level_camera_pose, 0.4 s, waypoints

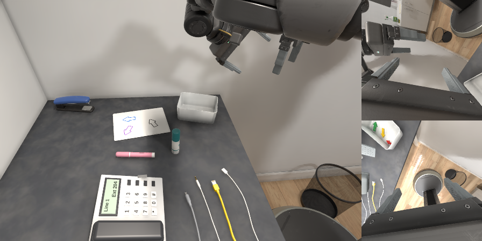R 336 285 608, 0 100 0, 68 0 73, 110. L 224 263 613, 83 53 19, -53 85 -5, 110. Camera 545, 3 66 75, 100 -4 0
R584571402500600500568500573110 L556566403583553519447585495110

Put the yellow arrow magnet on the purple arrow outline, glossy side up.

L548564410557582506421557476110
